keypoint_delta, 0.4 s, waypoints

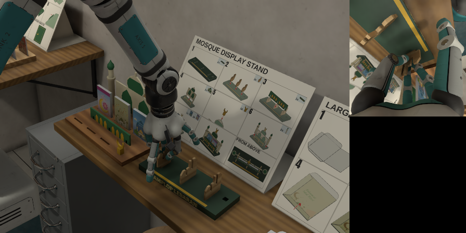R 8 757 983, 8 99 12, -73 -2 68, 2, tips 0 -9 146, 90 -29 145, 6 7 147, -6 7 147, -90 -30 145. Base. Camera 811, 2 54 84, 100 -4 0

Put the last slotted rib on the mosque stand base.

R500503500498499503504499497t500510494i500500500m493492493r508491493l500500500 B500500500
